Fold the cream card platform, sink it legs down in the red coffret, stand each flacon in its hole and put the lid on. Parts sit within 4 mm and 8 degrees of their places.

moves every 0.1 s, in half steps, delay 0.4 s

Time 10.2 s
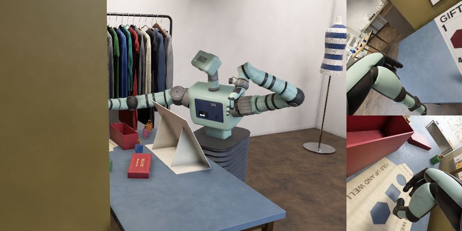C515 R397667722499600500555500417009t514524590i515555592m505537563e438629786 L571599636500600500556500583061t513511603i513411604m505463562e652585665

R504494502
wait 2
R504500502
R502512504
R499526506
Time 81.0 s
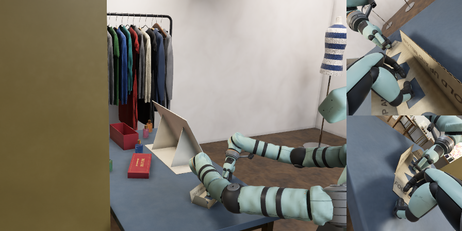C515 R567676610492599487448485416009t515524590i515555591m505536562e647642610 L546677580500600501447500415004t515473590i516451591m505463553e554631492

R492500483
R493498485
hold
hold
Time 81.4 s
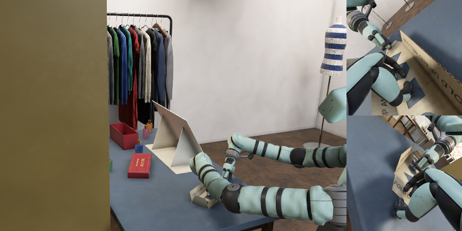C515 R566676610492599488448485416009t515524590i515555591m505536562e647642610 L546677580500600500447500415004t515473590i516451591m505463553e554631492

hold
R499494494t500502499
R499488494t500503499
R499482492
R497480492t500504498
R495478489t500505498
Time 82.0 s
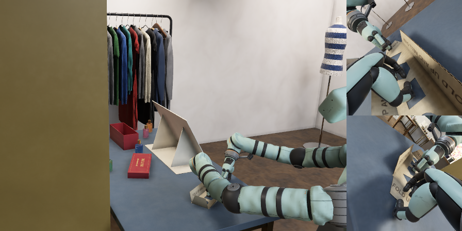C515 R566676608492599488448485416011t514522591i515555591m505536562e647642610 L546677580500600500447500415004t515474590i516451591m505463553e554631492

R493476485
R492478481
R488482477t501506498
R487488473494500503500t501506498
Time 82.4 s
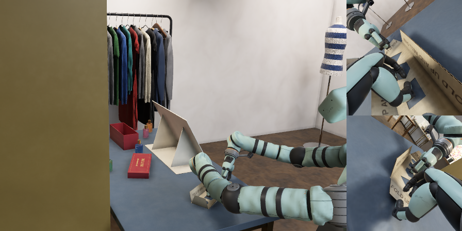C515 R565674608492599488448485416011t514522591i515555591m505536562e647641610 L546677580500600500447500415004t515474590i516451591m505463553e554631492

R485494470487498507500
R483504470483498508500
R485510470483500510500
R488516475483500510500t501497503
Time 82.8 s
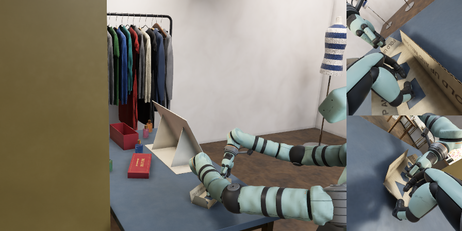C515 R564669605492599488448485416010t514523590i515555591m505536562e645640610 L546677580500600500447500415004t515474590i516451591m505463553e554631492

R492516481485500511500t501497502
R495518485489500507500t500496502
R495516489493502505500t500496502
R497510492
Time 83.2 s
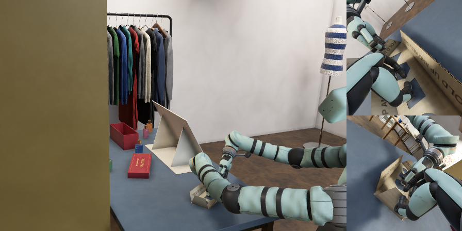C515 R560669599486596477450473418004t515529588i515555591m505536562e644643608 L546677580500600500447500415004t515474590i516451591m505463553e554631492

R500502496498500500500t500497501
hold
hold
hold
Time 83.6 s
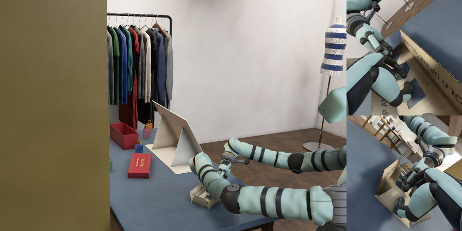C515 R558673596480593469451463421007t515525590i515555591m505536562e643647605 L546677580500600500447500415004t515474590i516451591m505463553e554631492

hold
Rt499500500
R502498500 Lt502494498i500504499m500499499
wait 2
R502498498
hold
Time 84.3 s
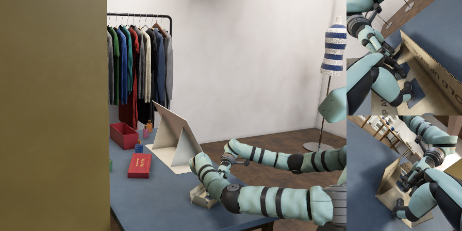C515 R557674595480593468451462421010t515523591i515555591m505536562e643647605 L546677580500600500447500415004t515474590i516451591m505463553e554631492

R504486500t500500499
R508464505502500500500
R507454507509500495500t501501500
R507456509519502488500
